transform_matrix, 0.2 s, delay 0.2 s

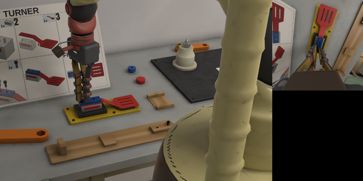R 667 -122 889, -1 0 -100, -100 7 1, 8. Camera -262 595 1594, 61 -61 -51, -70 -72 3
matrix: -0.068 -0.998 -0.009 0.667 -0.998 0.068 0.003 -0.122 -0.002 0.009 -1.000 0.889; gripper: 0.008

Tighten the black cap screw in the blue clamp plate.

matrix: -0.440 -0.898 -0.003 0.670 -0.898 0.440 0.001 -0.123 0.000 0.003 -1.000 0.890; gripper: 0.000
